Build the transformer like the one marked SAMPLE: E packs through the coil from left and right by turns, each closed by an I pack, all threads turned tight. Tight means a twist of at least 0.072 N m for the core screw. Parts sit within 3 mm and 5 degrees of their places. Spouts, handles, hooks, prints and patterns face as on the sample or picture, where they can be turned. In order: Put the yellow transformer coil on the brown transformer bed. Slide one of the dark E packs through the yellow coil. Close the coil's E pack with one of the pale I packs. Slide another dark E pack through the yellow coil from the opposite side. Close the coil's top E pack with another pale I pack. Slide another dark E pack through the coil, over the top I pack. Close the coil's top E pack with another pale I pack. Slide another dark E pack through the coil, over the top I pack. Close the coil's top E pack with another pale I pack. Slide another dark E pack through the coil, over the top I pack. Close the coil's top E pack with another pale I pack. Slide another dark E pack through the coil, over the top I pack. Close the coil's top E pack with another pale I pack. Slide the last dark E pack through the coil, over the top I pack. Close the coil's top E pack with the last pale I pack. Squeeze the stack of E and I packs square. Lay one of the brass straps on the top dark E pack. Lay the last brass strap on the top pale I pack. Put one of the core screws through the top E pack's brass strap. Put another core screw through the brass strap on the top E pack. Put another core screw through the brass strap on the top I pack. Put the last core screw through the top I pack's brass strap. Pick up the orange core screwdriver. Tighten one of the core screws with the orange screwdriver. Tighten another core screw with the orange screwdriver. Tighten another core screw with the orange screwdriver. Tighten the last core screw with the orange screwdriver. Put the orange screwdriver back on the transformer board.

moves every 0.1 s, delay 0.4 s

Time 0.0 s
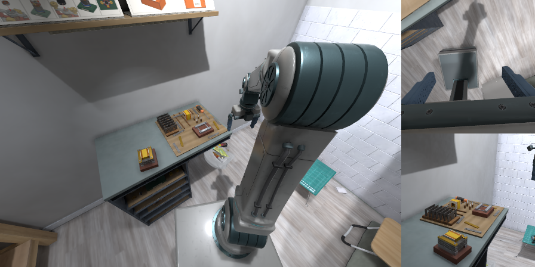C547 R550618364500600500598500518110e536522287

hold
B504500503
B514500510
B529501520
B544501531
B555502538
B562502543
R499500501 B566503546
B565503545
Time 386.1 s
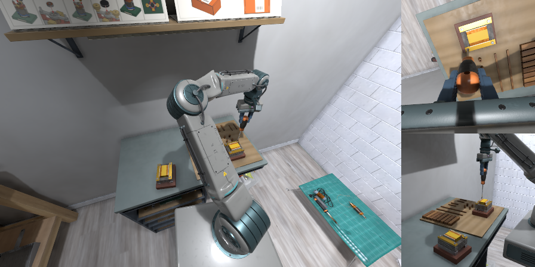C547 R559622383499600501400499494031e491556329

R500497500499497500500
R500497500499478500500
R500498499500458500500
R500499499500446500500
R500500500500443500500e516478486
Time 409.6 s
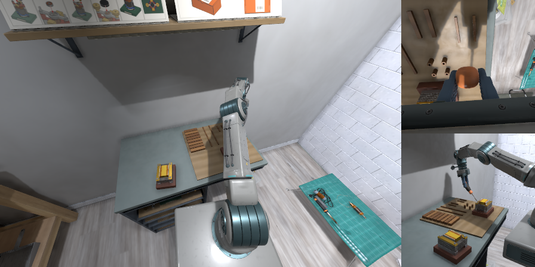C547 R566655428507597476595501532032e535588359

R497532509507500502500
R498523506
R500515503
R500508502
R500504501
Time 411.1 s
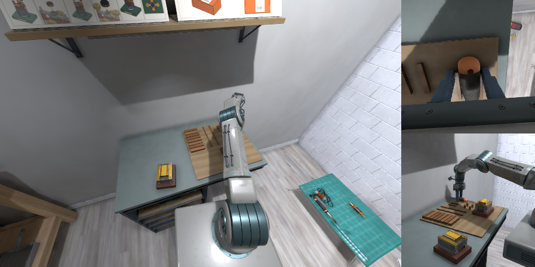C547 R561681440499600499595501532044e536599361

R500492500
R500483500
R501469497
R502463493
R503460490
R503465487
R503474488
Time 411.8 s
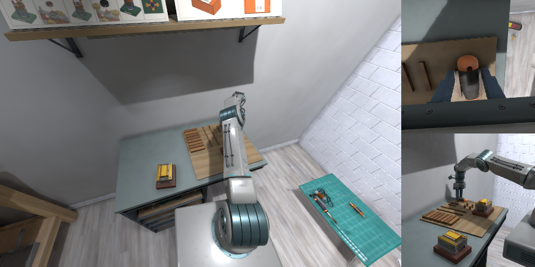C547 R561678440499600499595501532044e536597361

R503482491
R502491496
hold
hold
hold
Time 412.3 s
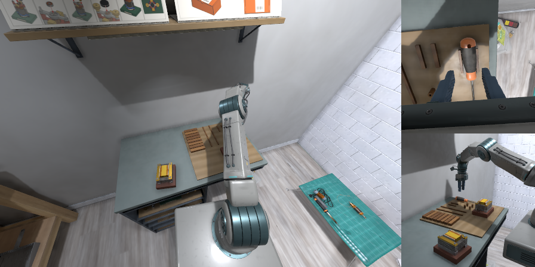C547 R563660435499600499595501532044e533581356

hold
hold
hold
hold
R500500499
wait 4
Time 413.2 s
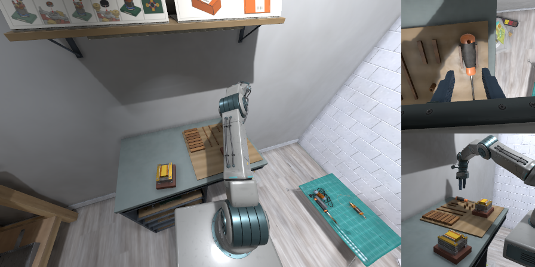C547 R563658434499600499595501532044e533580356

hold
hold
hold
hold
hold
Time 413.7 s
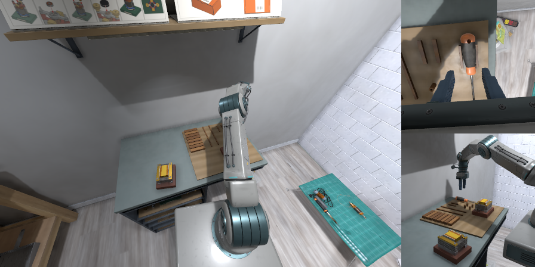C547 R563659434499600499595501532044e533580356

hold
hold
hold
hold
hold
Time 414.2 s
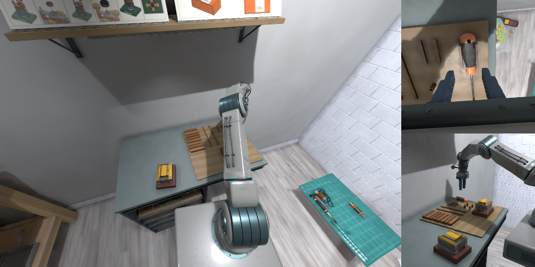C547 R563659434499600499595501532044e533580356

done
